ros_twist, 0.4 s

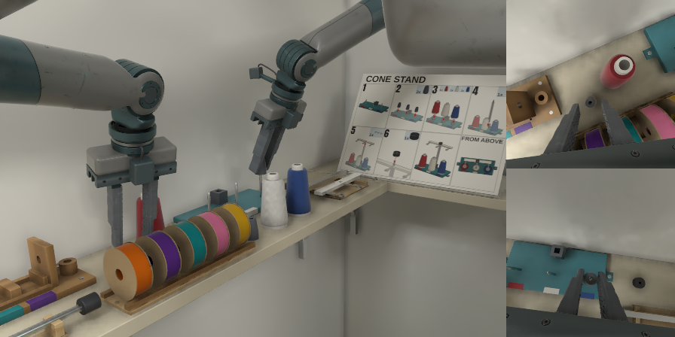R 663 -155 91, 41 9 -91, 20 -98 -1, 26. L 538 224 59, 25 -2 -97, -6 -100 0, 42. Base. Camera -198 538 365, 76 -60 -25, -62 -78 -4

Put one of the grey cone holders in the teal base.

right_twist: {linear: {x: 0.000, y: 0.001, z: -0.111}, angular: {x: 0.00, y: 0.00, z: 0.00}}
right_gripper: {position: 0.000}
left_twist: {linear: {x: 0.018, y: -0.002, z: -0.064}, angular: {x: 0.01, y: -0.01, z: 0.00}}
left_gripper: {position: 0.042}
cmd_vel: {linear: {x: 0.000, y: 0.000}, angular: {z: 0.000}}
